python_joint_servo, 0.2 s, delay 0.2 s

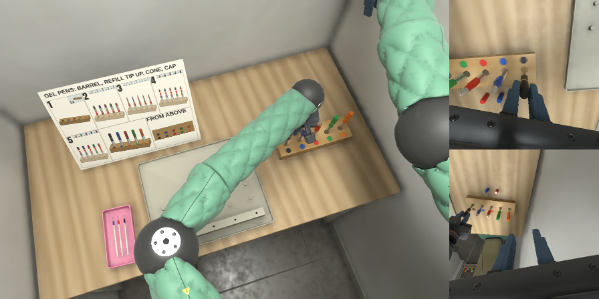R joints 108 -13 115 46 51 100 -46, 993 -385 413, -30 -8 -95, 28 -96 0, 30. L joints 87 10 -100 76 89 -79 -136, 855 -136 135, 0 0 -100, 38 92 0, 16. Torso joints 727. Base. Camera 534 220 1068, 34 -14 -93, -38 -92 0
right.servo_j([1.882, -0.226, 1.999, 0.806, 0.893, 1.749, -0.804])
right.gripper.move(0.030)
left.servo_j([1.527, 0.172, -1.744, 1.324, 1.561, -1.379, -2.377])
left.gripper.move(0.016)
torso.move(0.727)
base.move(0.000, 0.000, 0.000)

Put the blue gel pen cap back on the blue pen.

right.servo_j([1.883, -0.226, 1.999, 0.804, 0.893, 1.751, -0.804])
left.servo_j([1.535, 0.172, -1.746, 1.326, 1.570, -1.381, -2.377])
left.gripper.move(0.028)
torso.move(0.725)
